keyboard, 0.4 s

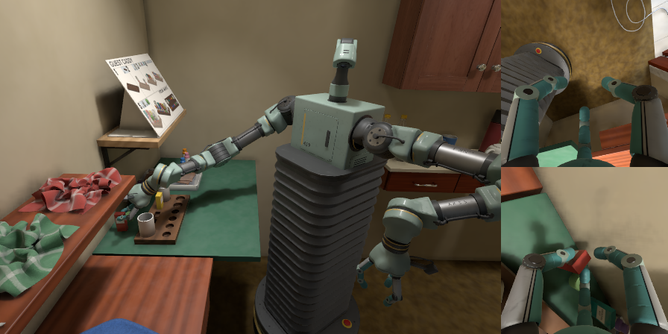R -481 627 886, -75 65 -8, -42 -38 83, 35, tips 0 -25 146, 22 12 147, -22 13 147. L 374 607 537, 0 100 0, 8 0 -100, 60, tips 0 38 146, 33 -19 146, -33 -19 146. Base. Camera 1511, 2 43 90, 100 -4 0

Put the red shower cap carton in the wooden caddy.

R> x10 thumb 0 5 0 index -3 -2 0 middle 5 -4 0 L> x1
